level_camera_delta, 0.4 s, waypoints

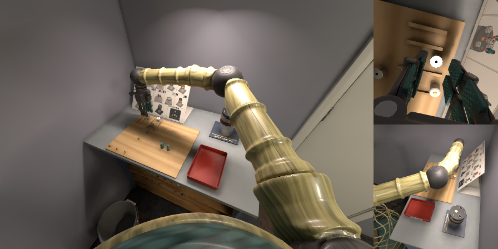R -259 563 732, 0 100 -1, 46 1 89, 38. Base. Head -13 43. Camera 1521, 0 68 73, 100 0 0

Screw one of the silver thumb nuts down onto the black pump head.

R500511500500491500497 B500500500
